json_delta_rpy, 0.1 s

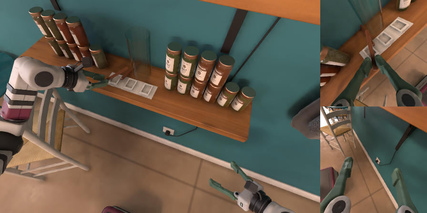R 499 -311 833, 46 74 -50, 81 -57 -9, 100. L 618 216 995, 65 -30 -70, -50 -86 -10, 10. Camera 315 -126 1479, 49 18 -86, 36 -93 1

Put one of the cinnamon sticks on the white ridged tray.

{"right": {"position": {"x": 0.0, "y": -0.1, "z": 0.0}}, "left": {"position": {"x": -1.2, "y": -2.8, "z": 2.4}, "rotation": {"roll": 0.2, "pitch": -0.7, "yaw": -3.8}, "grip": 0.06}}
